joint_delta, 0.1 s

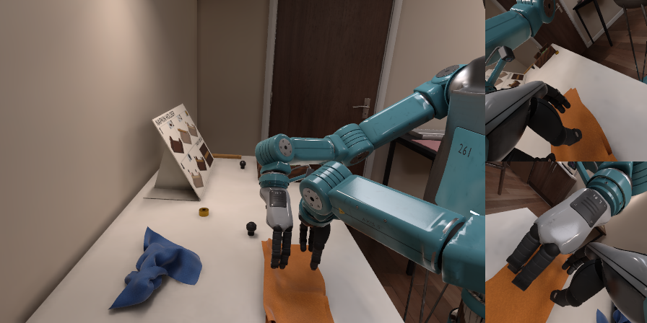R joints 58 3 -48 60 67 -74 -52, 524 30 59, 0 0 -100, 3 100 0, 46, tips 15 16 124, 21 78 125, 4 77 126. L joints 64 27 -73 88 85 -61 -41, 453 28 59, 0 0 -100, 3 100 0, 46, tips 15 -16 124, 21 -77 125, 4 -77 125. Torso joints 346. Base. Camera 615 589 436, -1 -95 -30, -100 0 4

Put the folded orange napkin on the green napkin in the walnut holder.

R492489498471488529499500t500500500i500500500m500501500 L489492501462517498440499t500501500i500500500m500500500 B500500500
